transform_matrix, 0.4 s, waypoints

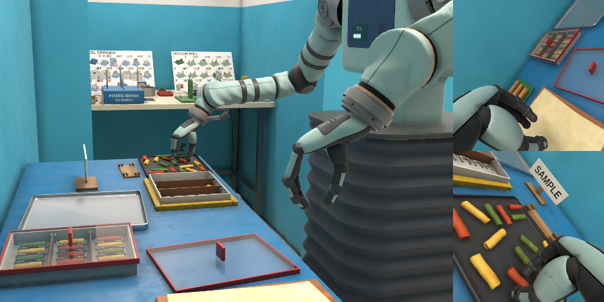R 397 -420 817, 0 0 -100, 97 25 0, 8, tips 13 24 105, 13 54 106, 6 36 62. L 387 430 963, 0 0 -100, -98 17 0, 22, tips 13 -22 105, 17 -56 106, 3 -57 105. Base. Camera 673 1021 1166, -26 -94 -22, -96 26 2
right matrix: -0.250 0.968 0.004 0.397 0.968 0.250 0.004 -0.420 0.003 0.005 -1.000 0.817; gripper: 0.008; thumb: 0.013 0.024 0.105; index: 0.013 0.054 0.106; middle: 0.006 0.036 0.062
left matrix: -0.174 -0.985 -0.001 0.387 -0.985 0.174 -0.003 0.430 0.003 0.000 -1.000 0.963; gripper: 0.022; thumb: 0.013 -0.022 0.105; index: 0.017 -0.056 0.106; middle: 0.003 -0.057 0.105
base: 0.000 0.000 0.000

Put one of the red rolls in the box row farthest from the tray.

right matrix: -0.244 0.970 -0.009 0.397 0.970 0.244 0.002 -0.420 0.004 -0.008 -1.000 0.815; gripper: 0.000; thumb: 0.013 0.033 0.105; index: 0.014 0.044 0.106; middle: 0.006 0.037 0.062
left matrix: -0.174 -0.985 -0.001 0.388 -0.985 0.174 -0.003 0.430 0.003 0.000 -1.000 0.963
base: 0.000 0.000 -0.001
